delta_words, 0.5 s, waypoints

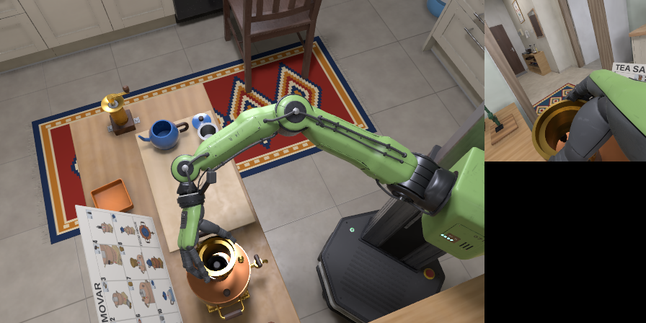R -68 934 215, 64 58 -51, -55 -12 -82, 89, tips 15 -9 123, 20 100 126, 4 91 127, -12 91 121. Camera 1249, -1 89 45, 100 1 0

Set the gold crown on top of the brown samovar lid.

R down 6 near 4 tipaway 2 ccw 3 tipleft 6 close 15t499516502i496482503m502482497r500500500
